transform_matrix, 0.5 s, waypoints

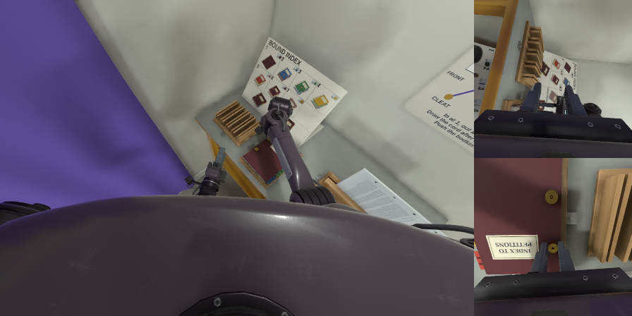R 551 -112 58, 1 0 -100, 68 74 0, 17. L 431 87 113, 98 -21 -5, 5 -1 100, 40. Base. Camera 115 5 763, 42 3 -91, 8 -100 0
right matrix: -0.736 0.677 0.005 0.551 0.677 0.736 0.001 -0.112 -0.004 0.004 -1.000 0.058; gripper: 0.017
left matrix: 0.209 0.051 0.977 0.431 0.978 -0.012 -0.209 0.087 0.001 0.999 -0.052 0.113; gripper: 0.040
base: 0.000 0.000 0.000

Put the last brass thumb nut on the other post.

right matrix: 0.265 0.964 0.004 0.550 0.964 -0.265 -0.002 -0.111 -0.001 0.004 -1.000 0.057; gripper: 0.000
left matrix: 0.209 0.051 0.977 0.431 0.978 -0.013 -0.209 0.087 0.002 0.999 -0.052 0.113
